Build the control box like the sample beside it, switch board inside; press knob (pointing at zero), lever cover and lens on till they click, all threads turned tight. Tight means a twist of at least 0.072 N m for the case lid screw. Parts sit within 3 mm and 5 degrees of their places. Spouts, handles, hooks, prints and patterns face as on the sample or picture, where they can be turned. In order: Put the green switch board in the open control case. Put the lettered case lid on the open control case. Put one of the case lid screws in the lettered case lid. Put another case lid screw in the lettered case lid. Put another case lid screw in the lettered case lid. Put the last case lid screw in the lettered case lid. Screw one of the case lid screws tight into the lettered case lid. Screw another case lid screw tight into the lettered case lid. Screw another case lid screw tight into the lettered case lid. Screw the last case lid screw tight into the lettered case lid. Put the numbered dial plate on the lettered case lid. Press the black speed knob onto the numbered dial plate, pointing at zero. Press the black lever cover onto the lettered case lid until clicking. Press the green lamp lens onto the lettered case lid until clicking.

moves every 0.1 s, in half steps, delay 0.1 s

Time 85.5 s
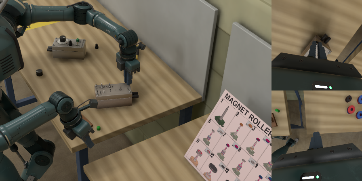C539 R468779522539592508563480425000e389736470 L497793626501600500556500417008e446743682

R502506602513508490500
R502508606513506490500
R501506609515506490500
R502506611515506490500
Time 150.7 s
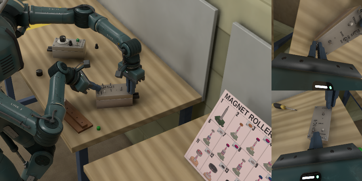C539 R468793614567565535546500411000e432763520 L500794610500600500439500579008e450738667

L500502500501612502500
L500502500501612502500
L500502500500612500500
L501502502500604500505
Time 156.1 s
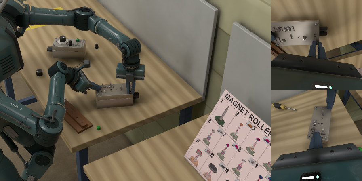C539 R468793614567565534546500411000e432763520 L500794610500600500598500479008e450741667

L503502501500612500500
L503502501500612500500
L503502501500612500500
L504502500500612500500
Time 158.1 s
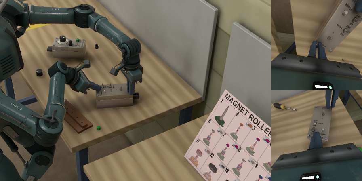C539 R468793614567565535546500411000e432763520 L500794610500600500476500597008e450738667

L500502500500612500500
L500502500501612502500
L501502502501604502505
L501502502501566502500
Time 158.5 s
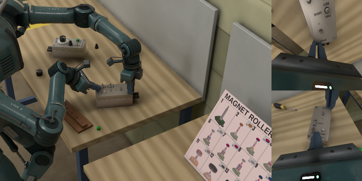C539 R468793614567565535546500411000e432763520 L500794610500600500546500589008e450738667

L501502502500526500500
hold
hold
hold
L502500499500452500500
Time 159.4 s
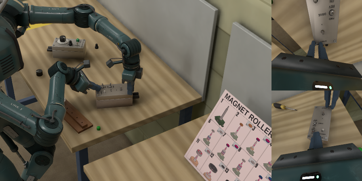C539 R468793614567565534546500411000e432763520 L500794610500600500514500599013e450738667

L500502500500388500500
L503502501500388500500
L503500501500388500500
L502500499500388500500
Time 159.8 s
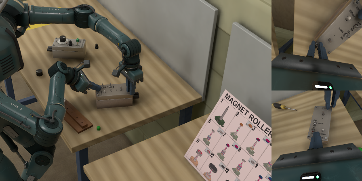C539 R468793614567565534546500411000e432763520 L500794610500600500428500570013e450738667

L500502500500388500500
L500502500500388500500
L503502501500388500500
L503502501500388500500
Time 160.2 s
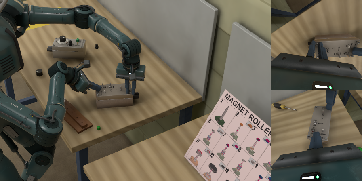C539 R468793614567565534546500411000e432763520 L500794610500600500400500504013e450739667

L502502499500388500500
L500500500500388500500
L500500500500388500500
L503502501502388499500
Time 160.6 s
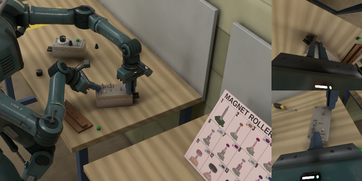C539 R468793614567565534546500411000e432763520 L500794610500600500437500422013e450739667

L503502501500388500500
L502502499500388500500
L500502500500388500500
L500502500500388500500
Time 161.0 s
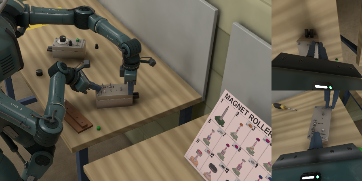C539 R468793614567565534546500411000e432763520 L500794610500600500505500400013e450740667

L503502501500388500500
L503500501500388500500
L502500499500388500500
L500502500500388500500
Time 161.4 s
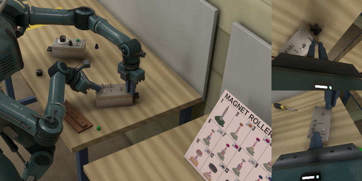C539 R468793614567565534546500411000e432763520 L500794610500600500577500436013e450740667

L500502500500388500500
L503502501500388500500
L503502501500396500500
L502502499501434502500
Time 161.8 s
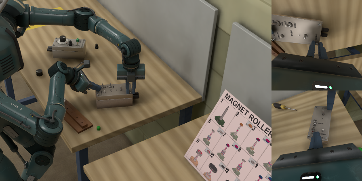C539 R468793614567565534546500411000e432763520 L500794610501600500599499514013e450741667

hold
L500500500500496500500
L500500500500500500496
hold
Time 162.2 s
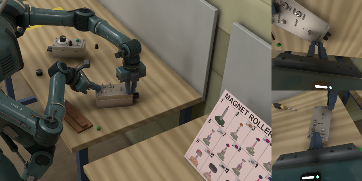C539 R468793614567565535546500411000e432763520 L500794610500600500591500543013e450742666

hold
L502502499498500501497
hold
hold
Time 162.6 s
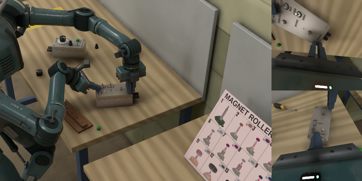C539 R468793614567565534546500411000e432763520 L500794610500600500591500542008e450742666

hold
hold
L503502501500546500500
L503502501500592500500
L503502501500610500500
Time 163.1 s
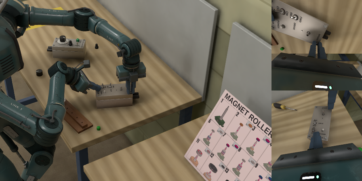C539 R468793614567565534546500411000e432763520 L500794610500600500599500511008e450741667

L503502501500612500500
L503502501500612500500
L503502501500612500500
L503502501500612500500
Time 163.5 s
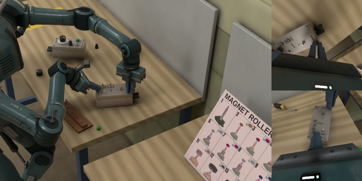C539 R468793614567565534546500411000e432763520 L500794610500600500582500442008e450741667

L503502501500614500500
L503502501500612500500
L503502501500612500500
L503502501500612500500
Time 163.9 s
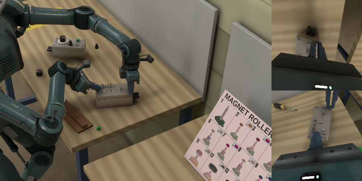C539 R468793614567565534546500411000e432763520 L500794610500600500501500400008e450740667

L503502501500612500500
L502502499500612500500
L502502499500612500500
L502502499500612500500
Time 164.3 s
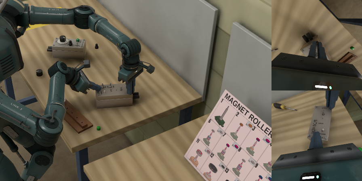C539 R468793614567565534546500411000e432763520 L500794610500600500427500432008e450739667

L502502499501612502500
L502502499501612502500
L502502499498612501500
L502502499498612501500
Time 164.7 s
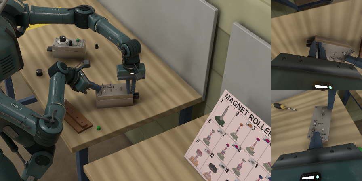C539 R468793614567565534546500411000e432763520 L500794610500600500400500497008e450739667

L503502501500612500500
L503502501500612500500
L502502499500612500500
L502502499500612500500
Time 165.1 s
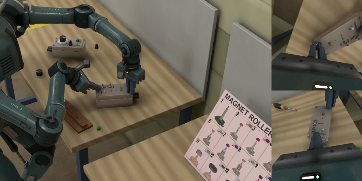C539 R468793614567565534546500411000e432763520 L500794610500600500439500579008e450738667

L502502499500612500500
L503502501500614500500
L503502501501612502500
L503502501501612502500
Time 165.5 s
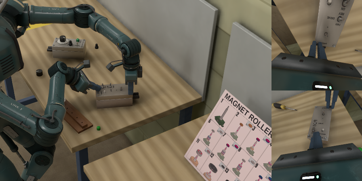C539 R468793614567565534546500411000e432763520 L500794610500600500507500600008e450738667

L503502501500604500505
L503502501500566500500
L501502502500524500500
L500502500
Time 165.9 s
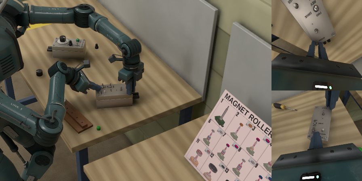C539 R468793614567565534546500411000e432763520 L500794610500600500562500578013e450737667

hold
L502502499
hold
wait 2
L500502500500454500500
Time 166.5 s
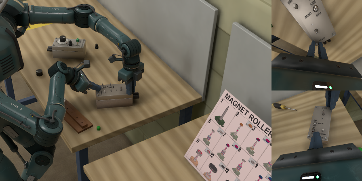C539 R468793614567565534546500411000e432763520 L500794610500600500562500578013e450738667

L500502500500408500500
L503500501500390500500
L503500501500388500500
L502502499500390500500
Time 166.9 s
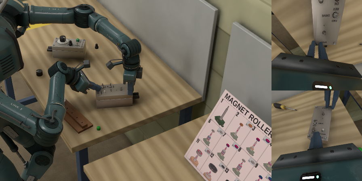C539 R468793614567565534546500411000e432763520 L500794610500600500503500600013e450738667

L500502500500390500500
L500502500500388500500
L503502501500388500500
L503502501500388500500
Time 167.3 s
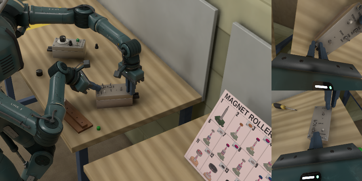C539 R468793614567565534546500411000e432763520 L500794610500600500429500570013e450738667

L502500499500388500500
L500500500500388500500
L502502499500388500500
L503502501500388500500
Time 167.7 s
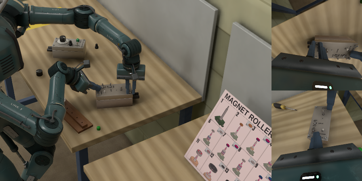C539 R468793614567565534546500411000e432763520 L500794610500600500400500495013e450739667

L502502499500388500500
L500502500500388500500
L500502500500388500500
L501502502500388500500
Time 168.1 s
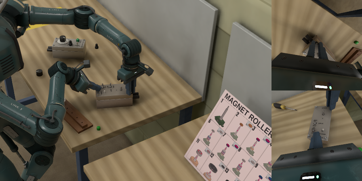C539 R468793614567565534546500411000e432763520 L500794610500600500445500416013e450739667

L503502501500388500500
L503500501500388500500
L502500499500388500500
L500502500500388500500
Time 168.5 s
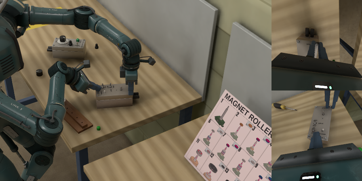C539 R468793614567565534546500411000e432763520 L500794610500600500525500403013e450740667

L500502500501388502500
L503502501501388502500
L502502499500388500500
L502502499500390500500
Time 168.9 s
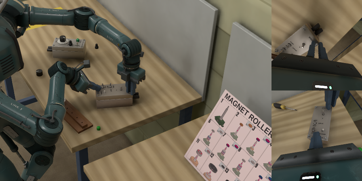C539 R468793614567565534546500411000e432763520 L500794610500600500583500445013e450740667

L500500500500388500500
L502500499500388500500
L503502501500396500500
L501502502500434500500
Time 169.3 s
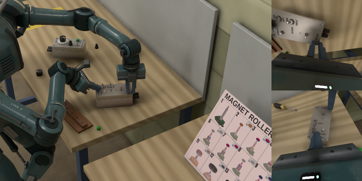C539 R468793614567565534546500411000e432763520 L500794610500600500597500523013e450741667

L500502500
L502502499500496500500
L502502499501500502487
hold
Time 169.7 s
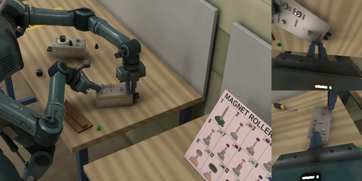C539 R468793614567565534546500411000e432763520 L500794610500600500591500542013e450742666

hold
hold
hold
hold
L501502502500546500500
